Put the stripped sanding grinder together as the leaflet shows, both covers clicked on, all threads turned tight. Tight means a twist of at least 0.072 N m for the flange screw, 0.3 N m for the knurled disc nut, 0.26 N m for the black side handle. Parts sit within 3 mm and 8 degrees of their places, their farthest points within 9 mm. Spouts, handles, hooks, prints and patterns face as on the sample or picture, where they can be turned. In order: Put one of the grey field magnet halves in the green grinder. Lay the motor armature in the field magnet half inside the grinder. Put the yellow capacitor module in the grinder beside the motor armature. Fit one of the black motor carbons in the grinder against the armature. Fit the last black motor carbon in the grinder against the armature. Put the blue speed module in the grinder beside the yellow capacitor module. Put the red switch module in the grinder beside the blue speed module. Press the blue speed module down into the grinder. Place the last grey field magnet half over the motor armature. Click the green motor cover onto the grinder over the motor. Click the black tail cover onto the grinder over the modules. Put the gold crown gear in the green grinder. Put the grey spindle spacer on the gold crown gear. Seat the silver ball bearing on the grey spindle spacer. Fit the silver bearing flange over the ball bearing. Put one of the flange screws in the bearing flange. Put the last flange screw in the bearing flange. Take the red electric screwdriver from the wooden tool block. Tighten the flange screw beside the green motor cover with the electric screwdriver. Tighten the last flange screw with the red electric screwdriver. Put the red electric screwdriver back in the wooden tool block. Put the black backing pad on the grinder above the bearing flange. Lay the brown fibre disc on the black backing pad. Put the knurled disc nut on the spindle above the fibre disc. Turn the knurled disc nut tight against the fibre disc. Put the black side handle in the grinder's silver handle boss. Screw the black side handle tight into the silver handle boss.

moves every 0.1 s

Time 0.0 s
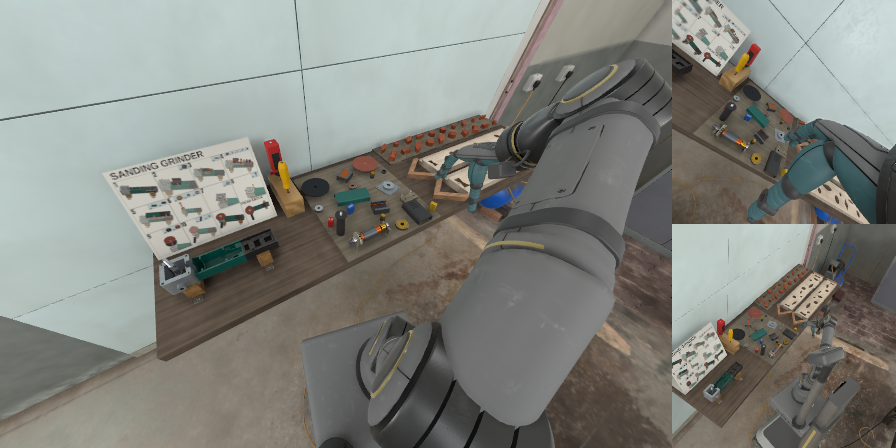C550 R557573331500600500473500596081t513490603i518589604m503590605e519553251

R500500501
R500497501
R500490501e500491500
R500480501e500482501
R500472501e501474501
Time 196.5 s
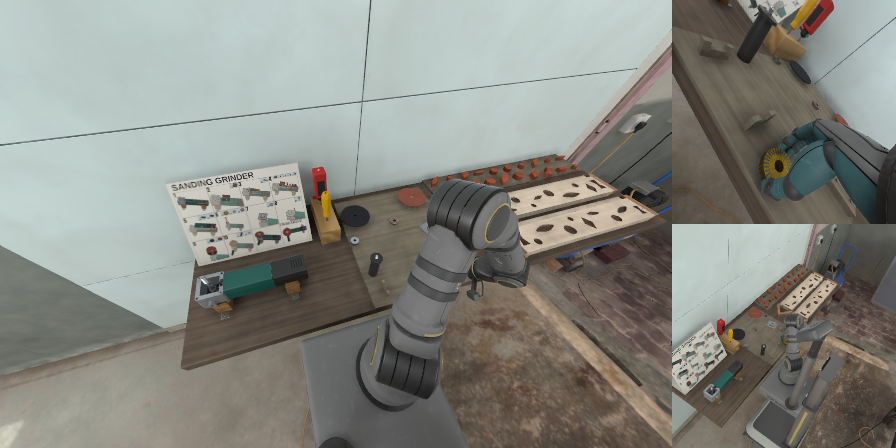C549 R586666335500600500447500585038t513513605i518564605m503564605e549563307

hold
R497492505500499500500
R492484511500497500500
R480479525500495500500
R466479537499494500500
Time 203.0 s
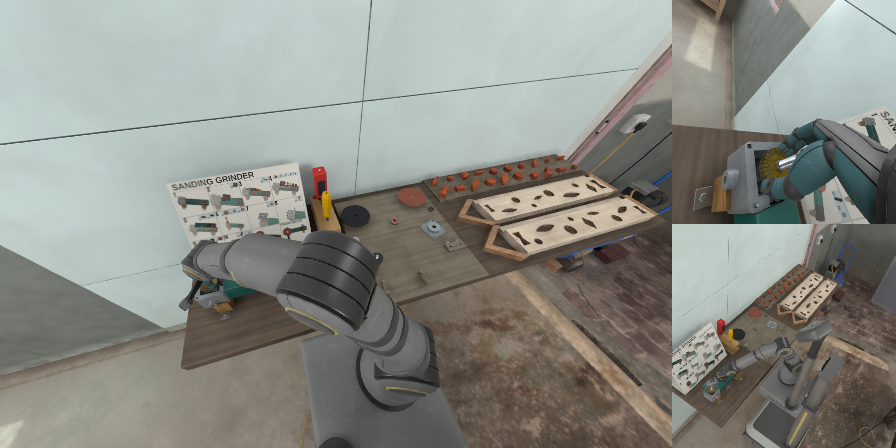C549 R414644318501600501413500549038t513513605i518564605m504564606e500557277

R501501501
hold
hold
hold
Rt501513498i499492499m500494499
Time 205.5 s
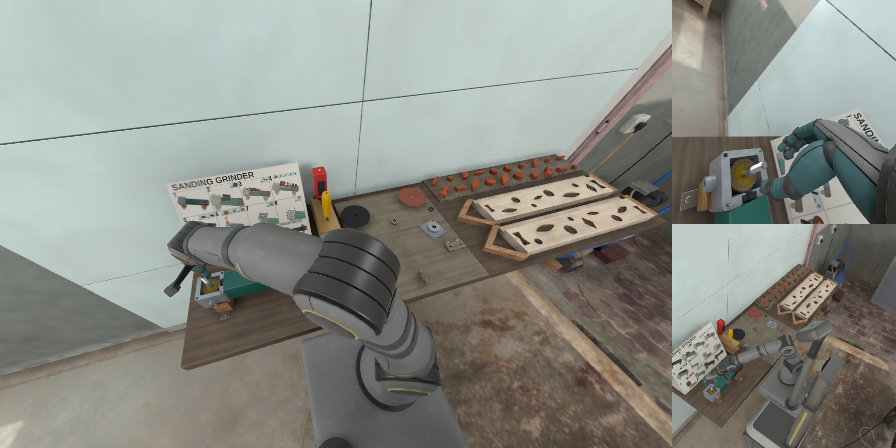C549 R416628322501600501417500556040t513513605i518565606m503566606e505555276

R536457545500518500500t500504500i500496500m500495500
R546468550499517500500t500507499i500495499m500498499
R555477550500516500500t500502500i500498500
R560482550500514500500t500501500m500499500
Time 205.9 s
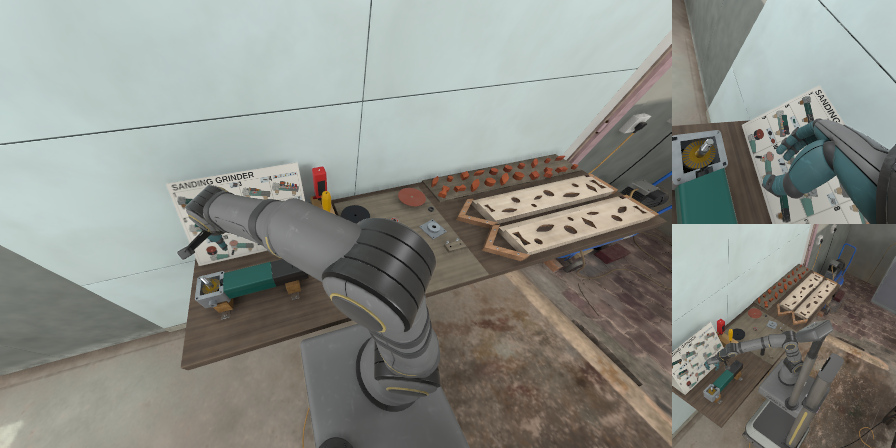C549 R429618336501600501429500570032t513517605i518561605m504562605e512552277

R562486547500513500500i500501500
R564488546500512500500
R565491544500512500500
R566492543500511500500
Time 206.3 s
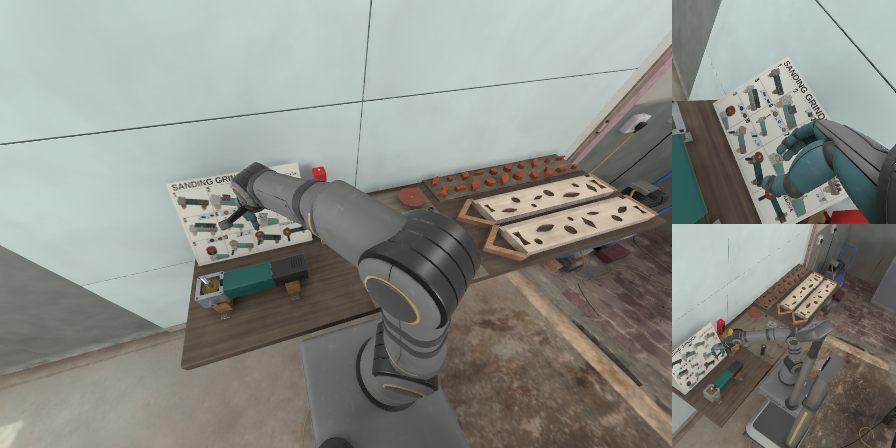C549 R448615350500600501438500579032t513517605i518562605m504562605e521550277

R567494542500510500500
R568495540500510500500
R568497539500510500500
R569499539500510499500
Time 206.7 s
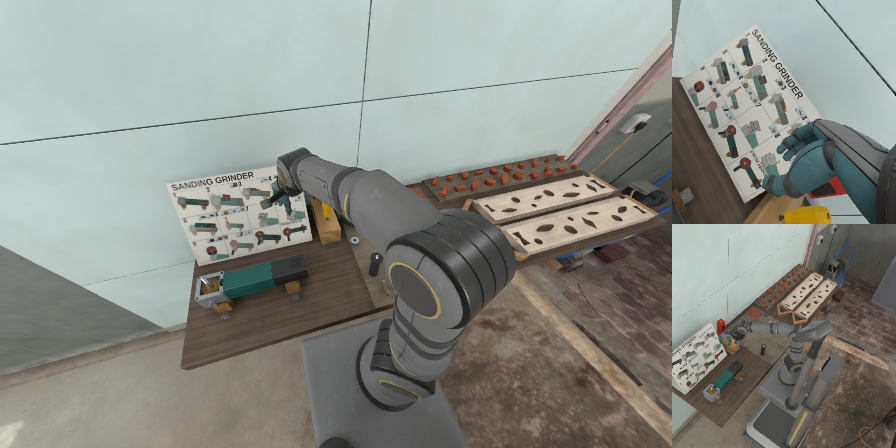C549 R468613362500600501447500585032t513517605i518562605m504562605e527549277

R569500538500509499500
R569502538499509499500
R569504537500509500500
R569505537500509500500
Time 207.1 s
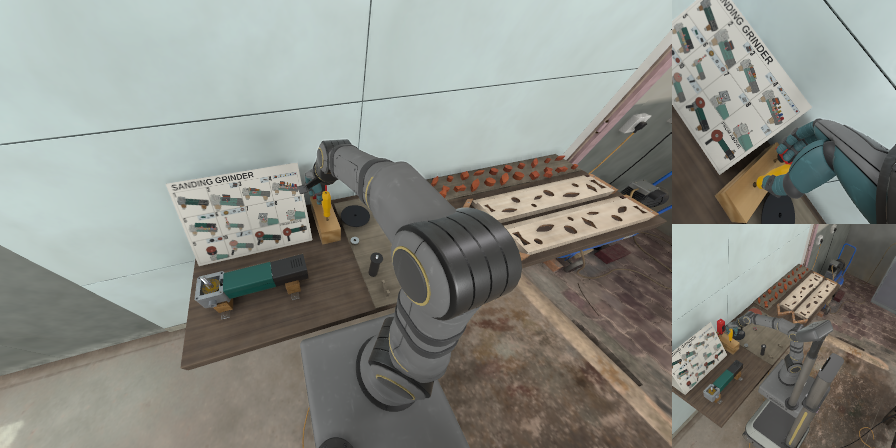C549 R489614373501600500455500589032t513517605i518562605m504562605e528549279

R570507536500509500500
R570510536500509500500e483504519
R570512535500509500500
R569514535501509500500
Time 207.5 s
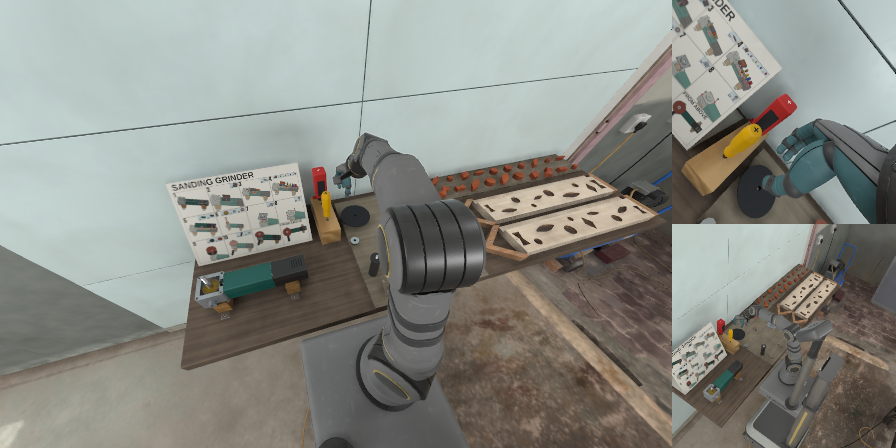C549 R510617384500600499464501593032t513517605i518562605m504562605e524551284

R570515534501509500500
R570518533501509500500
R570520532500509500500
R569522531500509500500
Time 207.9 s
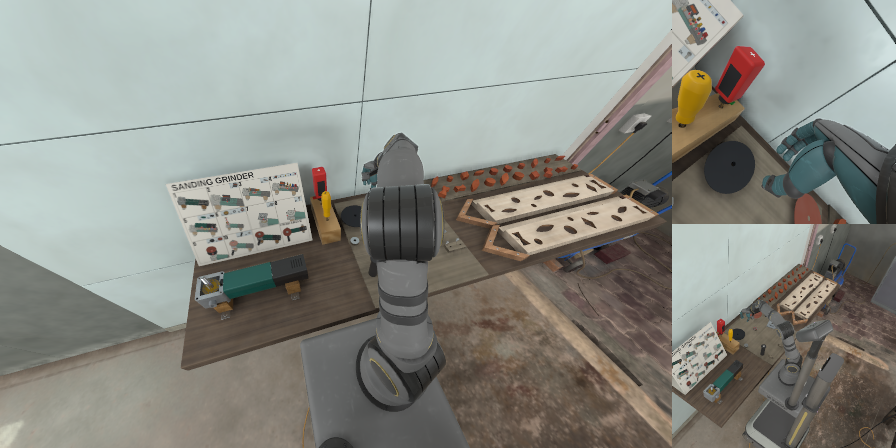C549 R531623394500600499472501596032t513517605i518562605m504562605e521554295

R569523531500509499500
R568524529500509499500
R568526528501510500500
R569527527501510500500e520531542
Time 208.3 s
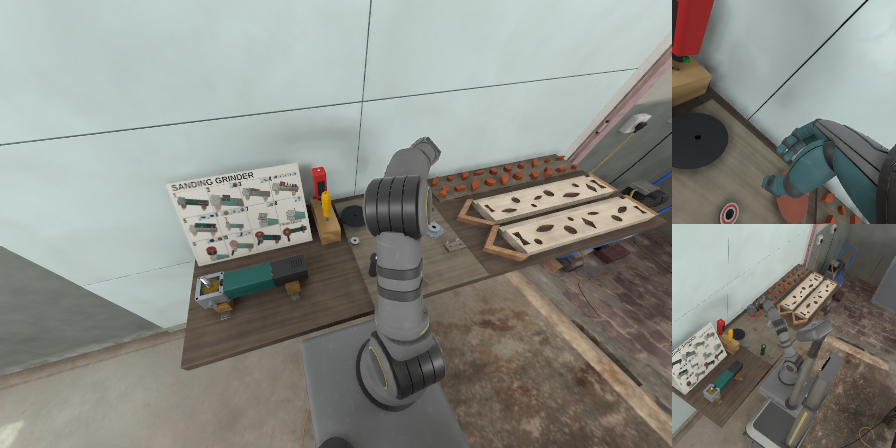C549 R551630402500600499482501598032t513517605i518562605m504562605e524561308

R569529525501511500500e523534540
R569531523500511500500
R568533521500512500500
R567535518500512500500
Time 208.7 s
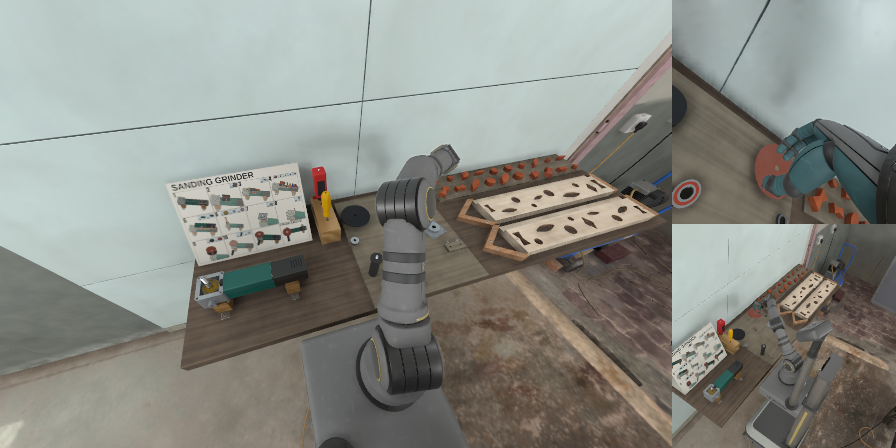C549 R572639409500600499493501600032t513517605i518562605m504562605e532572321

R566538515501513500500
R564541510501515500500
R558543505501516500500
R549544500501516500500
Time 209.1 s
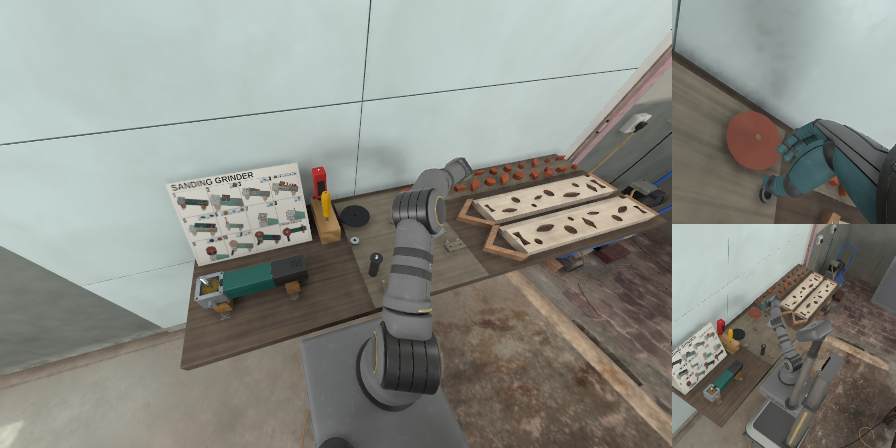C549 R591651413499600499509501600032t513517605i518562605m504562605e542584327

R535539498501515500500
R523532497500512499500
R512520498500508499500
hold
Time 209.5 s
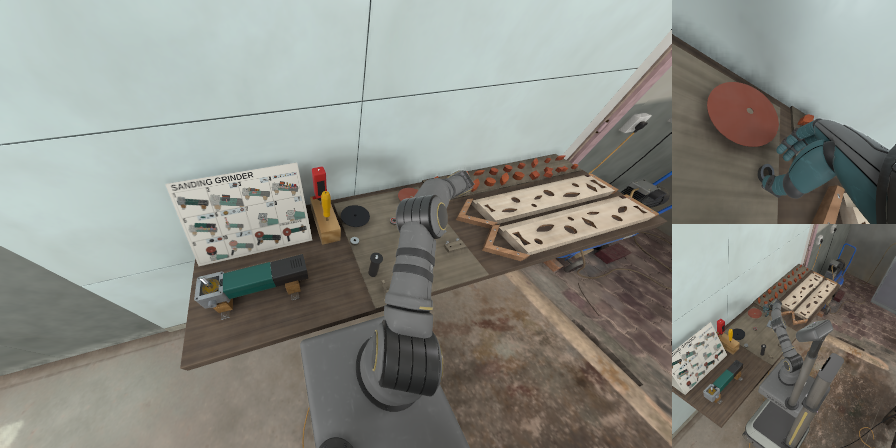C549 R598661412500600499521501598032t513517605i518562605m504562605e546591330

R502504499
hold
hold
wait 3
R499499499
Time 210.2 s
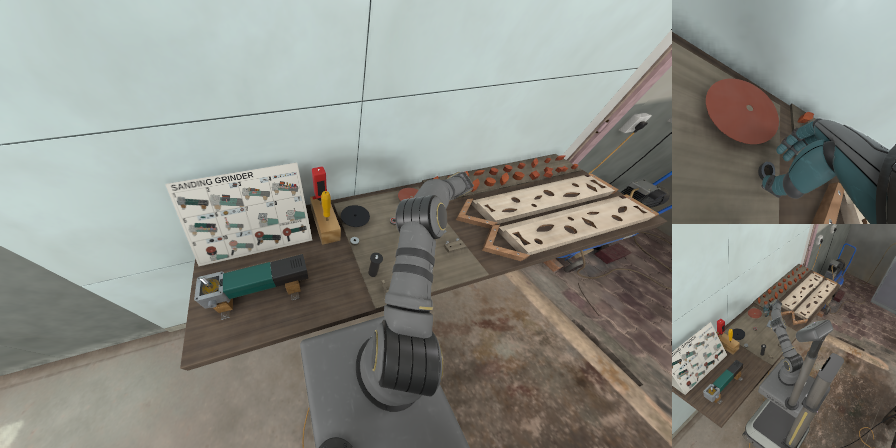C549 R599662412500600499522501598032t513517605i518562605m504562605e546591330

hold
hold
R499500500
R499500500
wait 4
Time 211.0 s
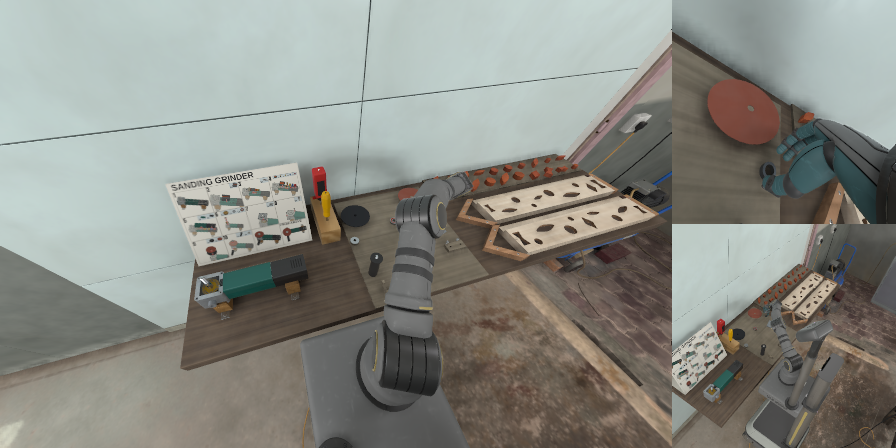C549 R598662412500600499521501598032t513517605i518562605m504562605e546591330

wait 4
R500504499
R500508499
R501512499500501500500
R500512500e499507503
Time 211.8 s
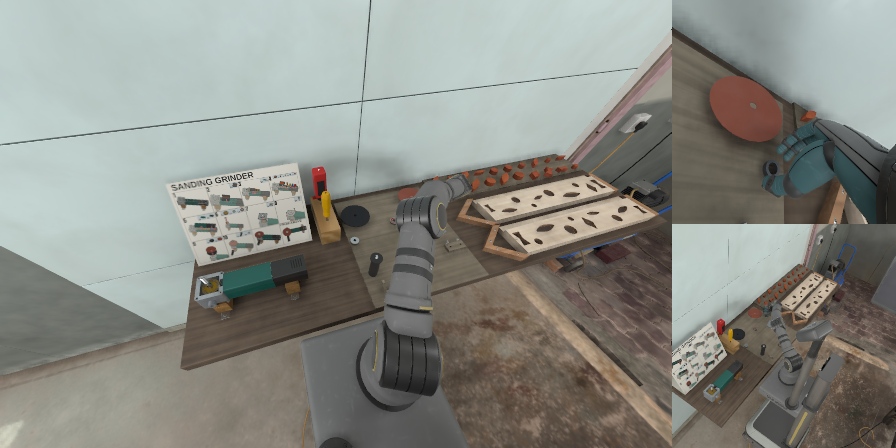C549 R598664411500600499522501598032t513517605i518562605m504562605e546591330

R500510500e499506503
R500508500e499505502
Re501502501
hold
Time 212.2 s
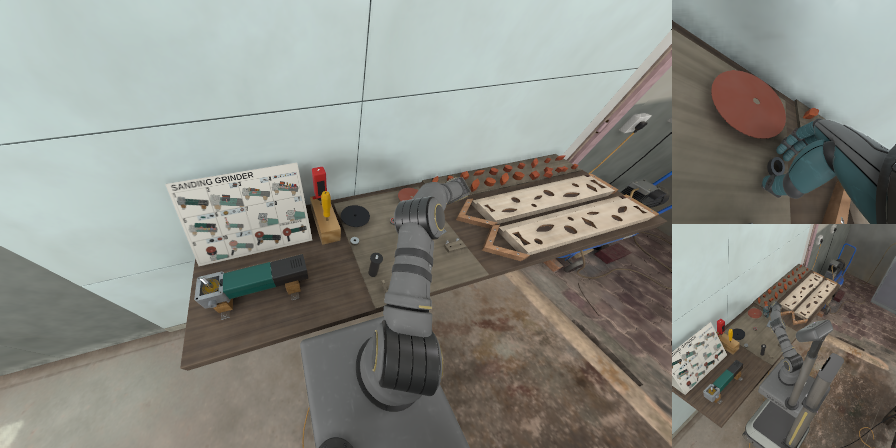C549 R598666411500600499522500597032t513517605i518562605m504561605e546593331

hold
Rt500504500i500497500m500497500
Rt500506500i500495500m500495500
Rm500495500
Rt500506500i500495500m500495500
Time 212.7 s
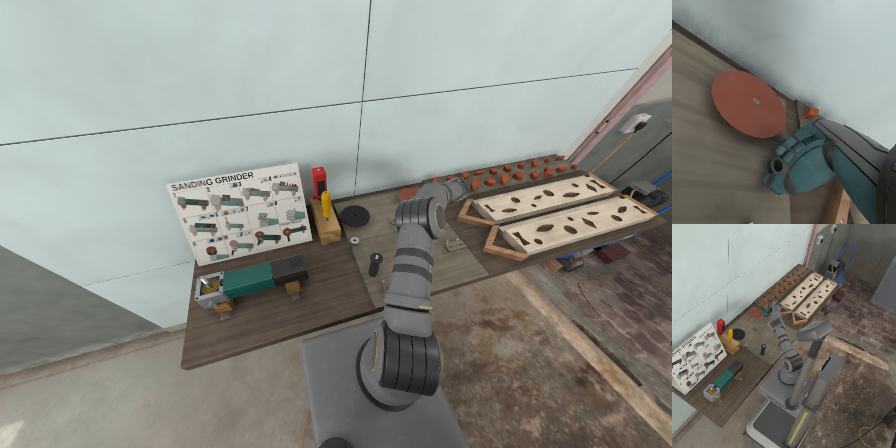C549 R598666411500600499522501597025t513520605i518558605m504557605e546593331

Rt500506500i500495500m500495500
Rt500506499i500495500m500495500
Rt500507499i500495500m500495500
Rt500502499i500498500m500495500
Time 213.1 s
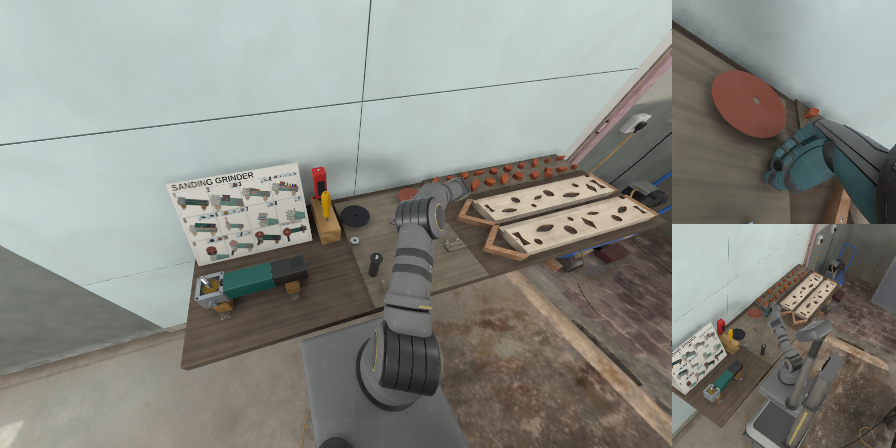C549 R598666411500600499522501597017t513523605i518553606m504552606e546593331

Rt500505499i500498499m500499499
Rt500509497i499496498m500498498
Rt501514496i499493497m500498498
hold
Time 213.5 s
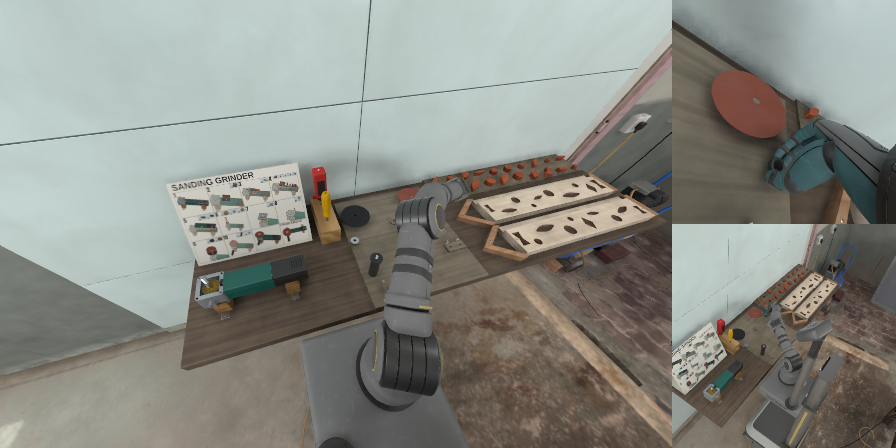C549 R598666411500600499522501597015t513524604i517552605m503552605e546593331

Rt501512497i500493498m500496499
hold
Rt500511497
hold
hold
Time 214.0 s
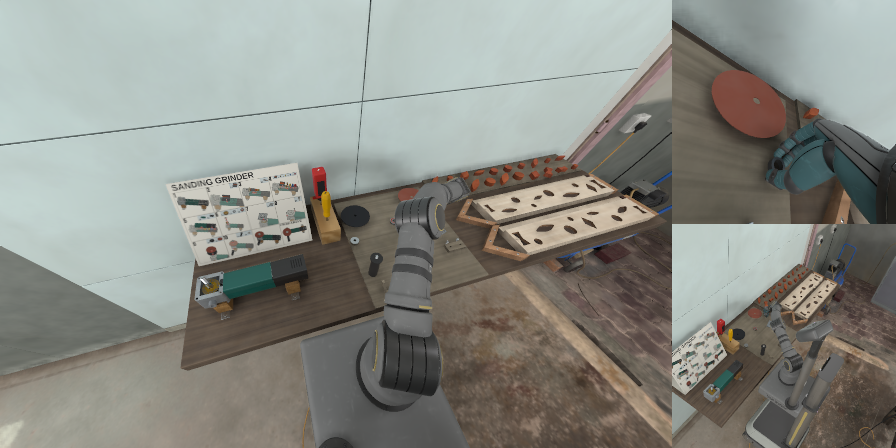C549 R598666411500600499522501597015t513525604i518552605m503552605e546593331

R499490501500499500500
R496478501500498500500
R485462503500495500500
R473451504500492500500
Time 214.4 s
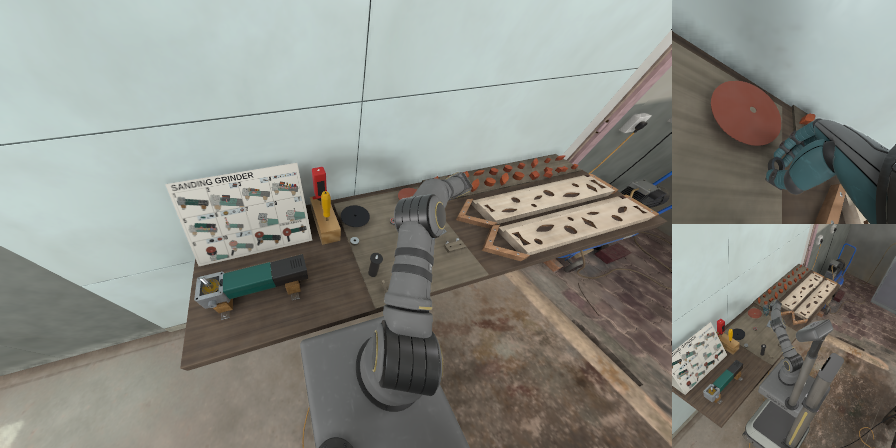C549 R596660412500600499520501598015t513525604i518552605m503552605e545590330

R458447502500490500500e473468490
R448448498500490500500
R440453493500491500500
R436457488500492500500
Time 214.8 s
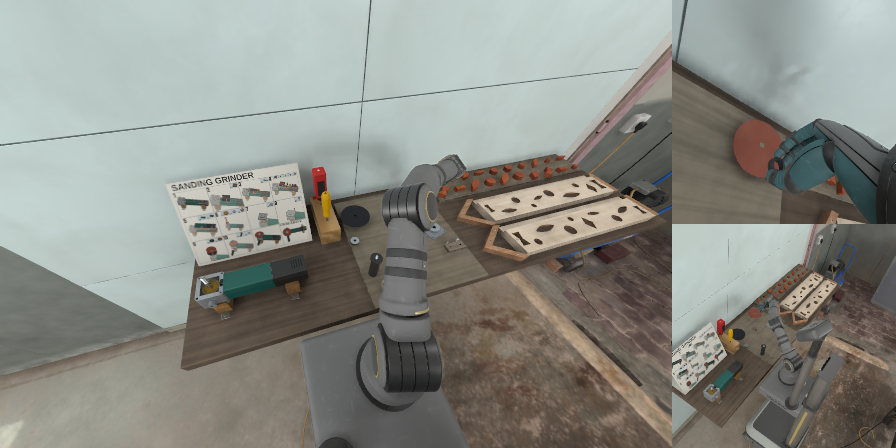C549 R581645411500600500510500600015t513525604i518552605m503552605e536580326

R434461484500492500500
R432464481499493501500
R432467478499493501500
R432469476499494501500e468469460
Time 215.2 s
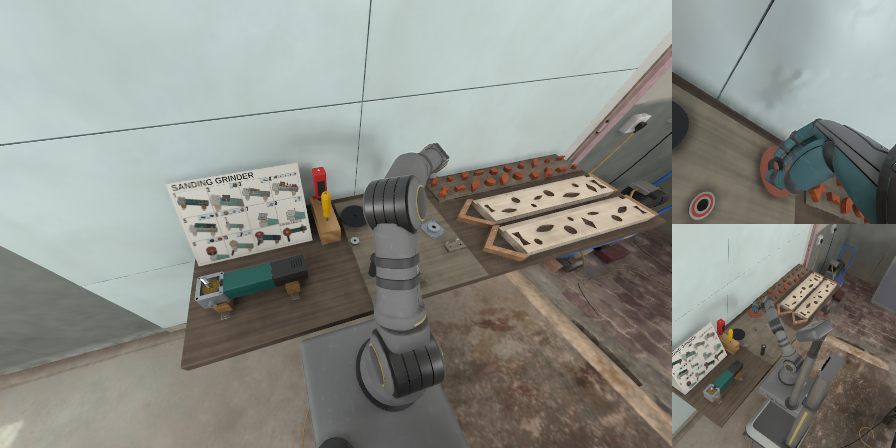C549 R561634406500600500502500600015t513525604i518552605m503552605e525568316

R431471474499494500500
R431473473499494500500
R431474472500494500500
R432476471500494501500
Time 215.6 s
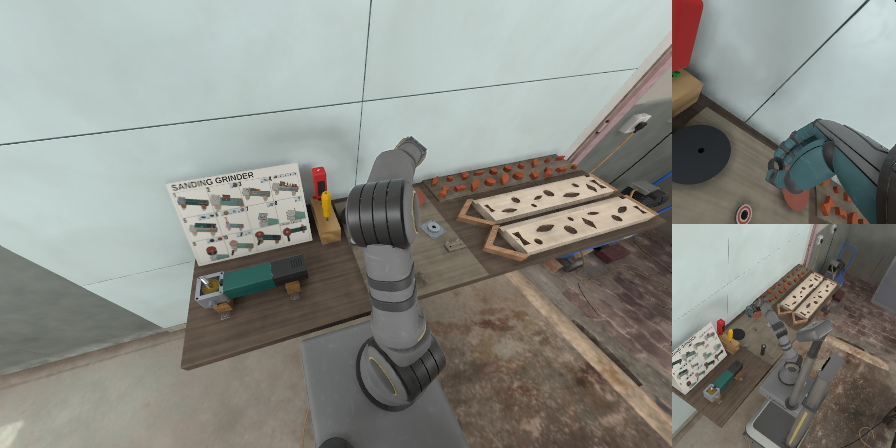C549 R540625398501600500496500600015t513525604i518552605m503552605e517559303

R432477470500494501500
R431479469499494501500e495484456
R431481468499494500500
R430483467499494500500
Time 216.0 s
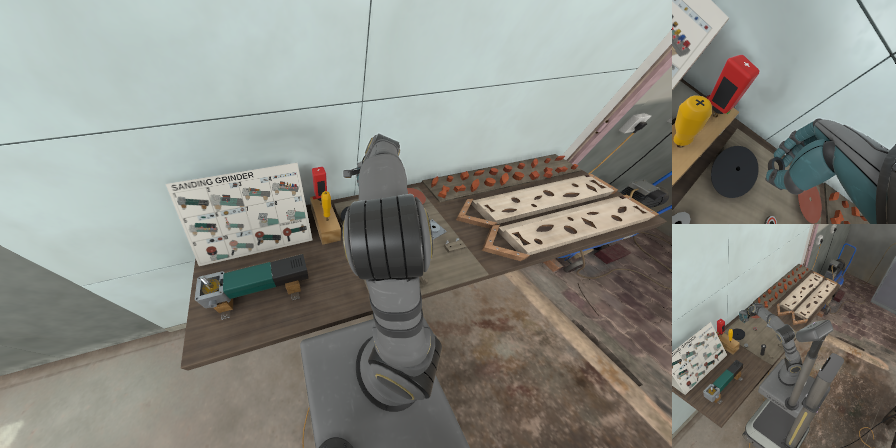C549 R519619388500600500490500600015t513525604i518552605m503552605e516553289

R430486467499495500500
R430488466499495500500e500494467
R430490466499495500500e493498470
R429492465500494500500e486501471
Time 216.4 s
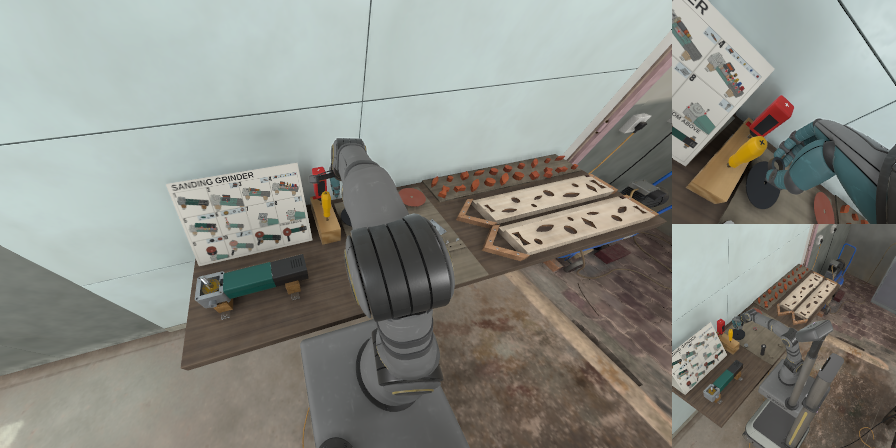C549 R498615378501600499485501599015t513525604i518552605m503552605e516551278

R429494464500494500500e481504471
R429496463500494501500e478506472
R430497462500494501500
R430499462500494501500
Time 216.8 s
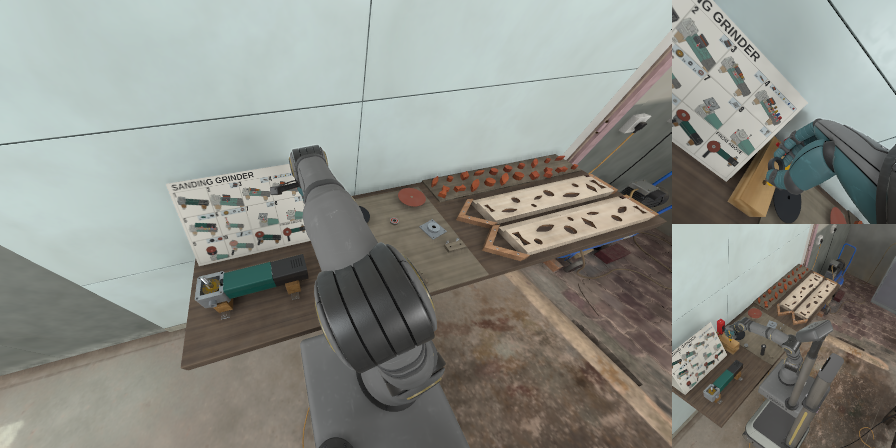C549 R477614367501600500479500598015t513525604i518552605m503552605e510553270

R431502462500494500500
R432504461499494500500
R433506461499494500500
R433507460499494500500m501495497
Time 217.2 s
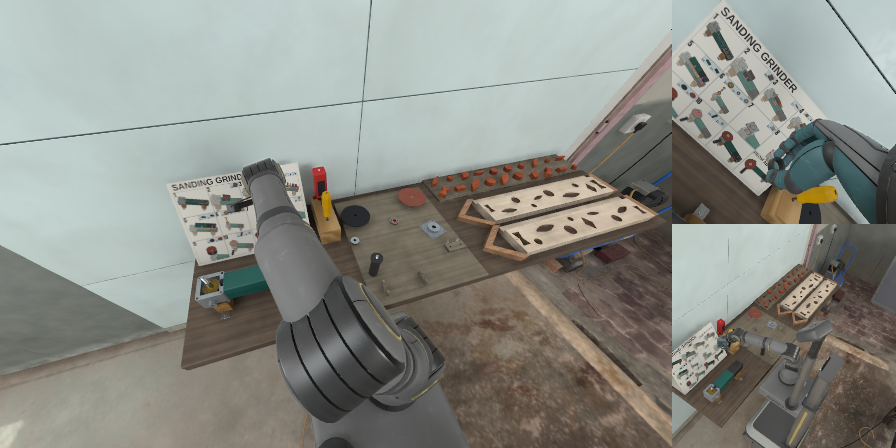C549 R456615355501600500473501596015t513525604i518552605m503552605e503556263

R434510459500494500500
R435511458500493501500
R437513456500493501500
R439514455500492501500
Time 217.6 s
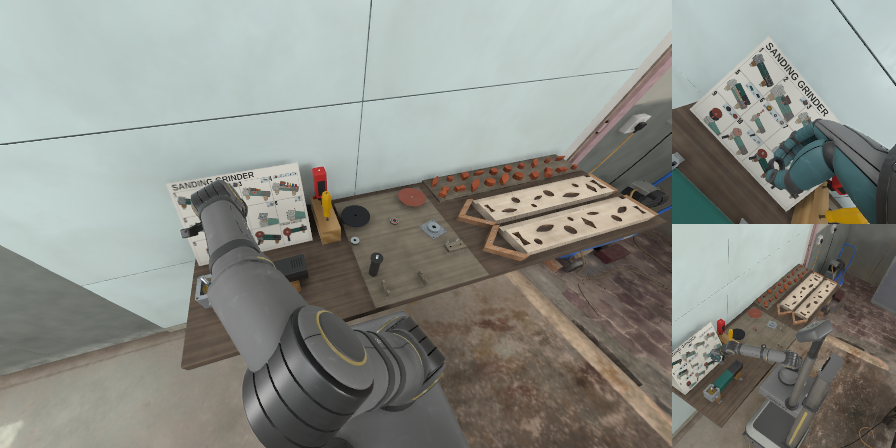C549 R436618342501600500467500594015t513525604i518552605m504552604e496561258

R441516453500492500500
R444519451500491500500
R452521451499490500500
R461523453499489501500e491514484
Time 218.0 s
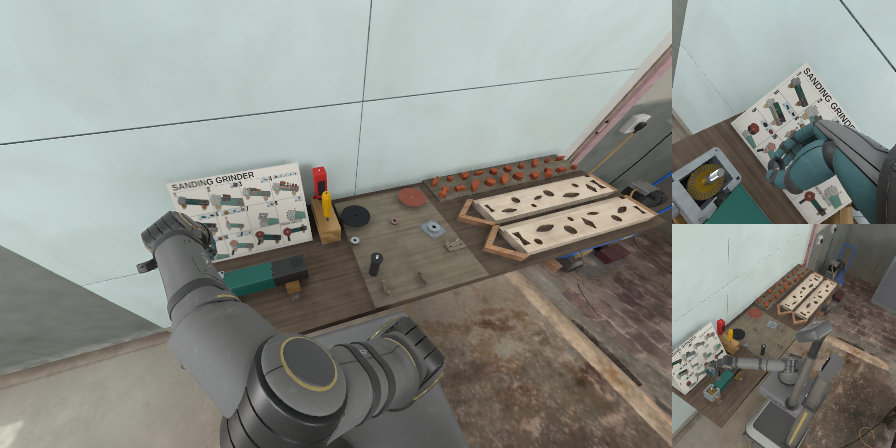C549 R420624327501600500458500591015t513525604i518552605m504552604e491566253

R474523462499490501500
R484522473500491501500
R493516485500494500500
hold
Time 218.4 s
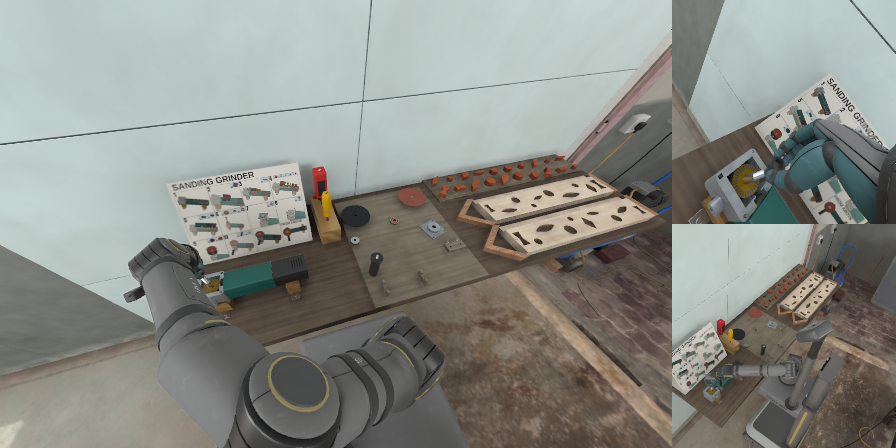C549 R414630319501600500450500587015t513525604i518552605m504552604e490569249

hold
hold
R501500501t501511497m500496499
hold
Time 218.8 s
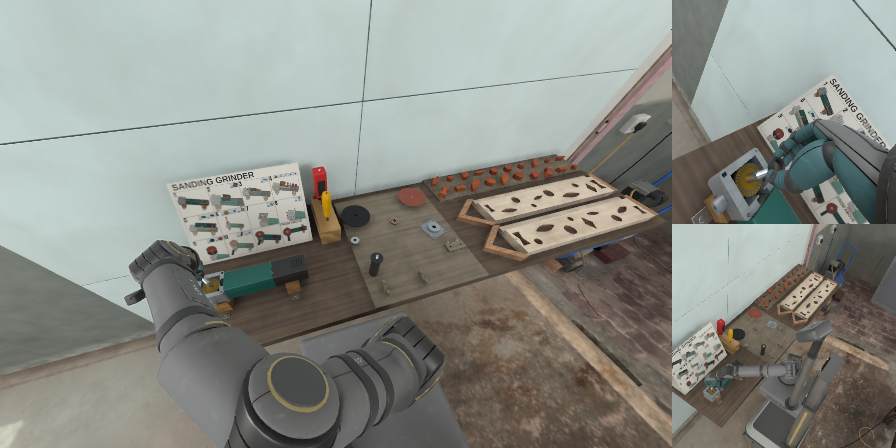C549 R414631319501600500450501586015t513525604i518552605m504552605e490569249

hold
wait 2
R502499502
hold
hold
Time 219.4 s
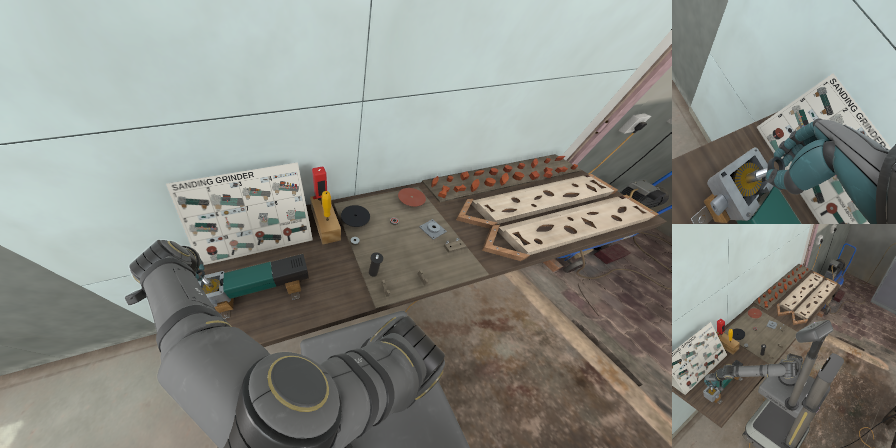C549 R414631319501600500450501586015t513525604i518552605m504552605e490569249

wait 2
R501500500
R502501500
R502504500
R502508500
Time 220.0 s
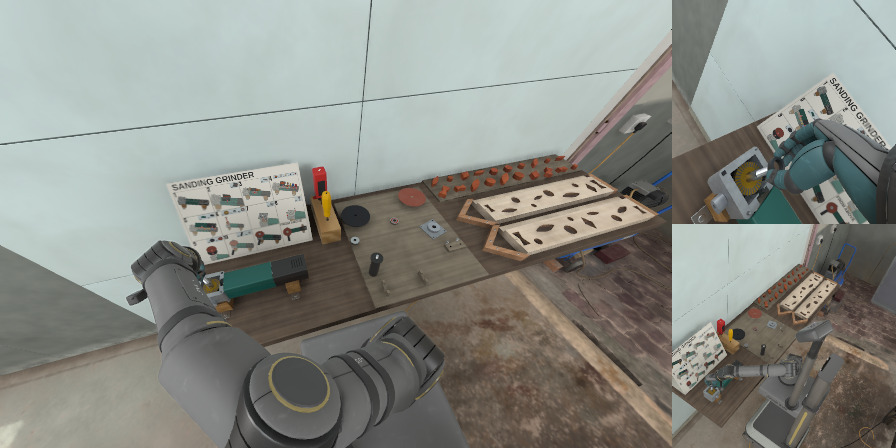C549 R415631319501600500450500586015t513525604i518552605m504552605e490569249

R501513500
R501516501
R501518501
R501518501
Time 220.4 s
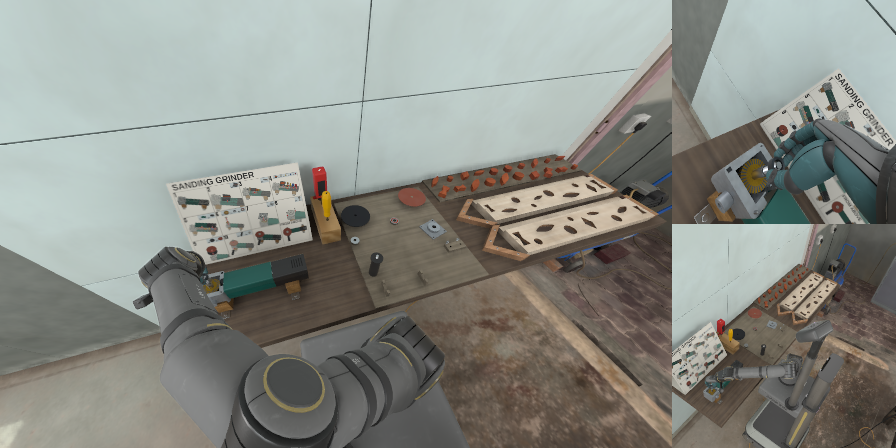C549 R415636318501600500450501586015t513525604i518552605m504552605e489570249

R501517501
R501515501
R501515501
R501515501
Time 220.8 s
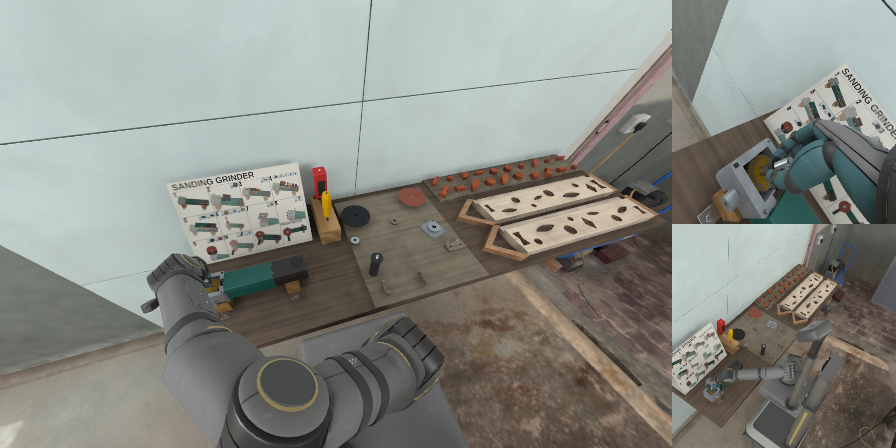C549 R415641318501600500450501586015t513525604i518552605m504552605e488571249

R501516501
R501515501
R501511501
hold
